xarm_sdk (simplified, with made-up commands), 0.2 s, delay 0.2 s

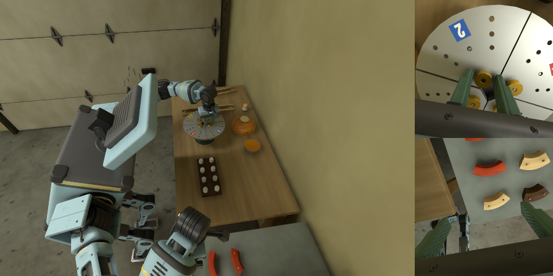R 420 -362 1025, 1 0 -100, 0 -100 0, 110. L 560 300 943, 0 0 -100, -99 -12 0, 33. Base. Camera 429 -549 1769, 10 66 -74, 99 -15 0
right.set_servo_cartesian([419.9, -362.0, 1025.2, -179.9, -0.4, 0.0])
right.set_gripper_position(850)
left.set_servo_cartesian([560.5, 300.1, 942.6, -179.9, 0.0, -83.4])
left.set_gripper_position(253)
base.move(0.0, 0.0, 0.0)

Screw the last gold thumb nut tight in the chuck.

right.set_servo_cartesian([419.9, -362.1, 1025.2, -179.9, -0.4, 0.0])
left.set_servo_cartesian([560.9, 300.2, 942.4, -180.1, -0.3, -65.4])
left.set_gripper_position(0)
base.move(0.0, 0.2, 0.0)
